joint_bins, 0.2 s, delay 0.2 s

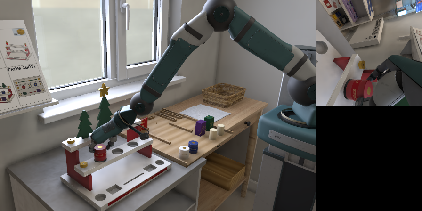R joints 52 49 100 -16 -47, 449 -515 948, -15 -51 -85, 96 -28 0, 25, tips 15 19 124, 15 73 125, 6 45 63. Torso joints 740. Base. Camera 939 222 1439, -68 -64 -35, -70 72 3

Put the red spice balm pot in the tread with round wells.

128 130 127 127 128 24 128 128 128 128 128 128 128 128 128 128 128 128 128
